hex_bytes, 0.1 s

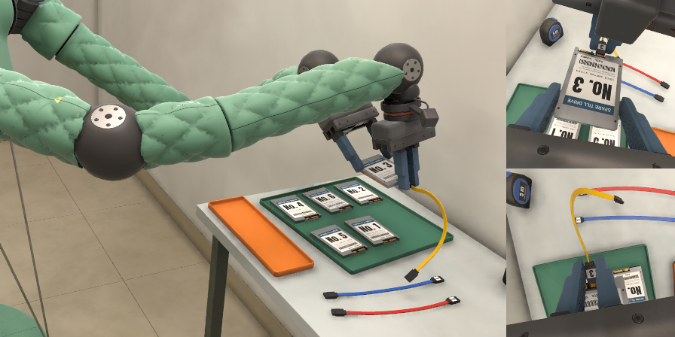R 333 485 1046, 25 96 -15, -82 13 -55, 13. L 280 482 1126, 53 61 -58, -80 14 -58, 69. Camera 671, 4 42 91, 100 -10 0

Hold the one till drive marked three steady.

7F87FE7F88007F37F5FFF80080080080080080076A
